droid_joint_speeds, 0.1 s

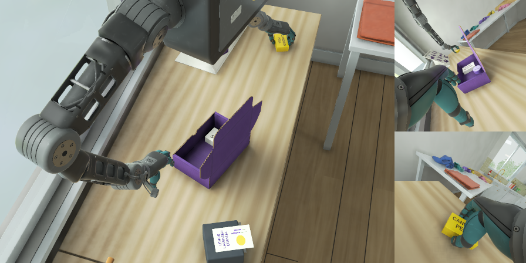R joints 32 50 -134 55 74 -42 -172, 49 -640 20, -7 -19 -98, -80 -58 16, 45, tips 16 18 124, 20 78 125, 4 78 125, -13 78 121. L joints 17 78 -110 111 -153 -16 157, 28 263 163, 1 -17 -99, -6 98 -17, 90, tips 15 6 125, 21 -99 126, 4 -99 125, -12 -100 122. Torso joints 662. Base. Camera -539 909 1455, 34 -52 -78, -85 -53 -2

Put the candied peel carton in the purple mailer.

[0.24, 0.72, 0.40, 1.01, -0.81, -0.49, 0.29, 0.69, 0.000, 0.000, 0.000, 0.000, 0.000, 0.000, 0.000, 0.000, 0.000, 0.000, 0.000, 0.000, 0.01, 0.01, -0.02, -0.02, -0.02, -0.02, 0.02, 0.07, 0.000, 0.000, 0.000, 0.000, 0.000, 0.000, 0.000, 0.000, 0.000, 0.000, 0.000, 0.000, 0.005, 0.000, 0.000, 0.00]
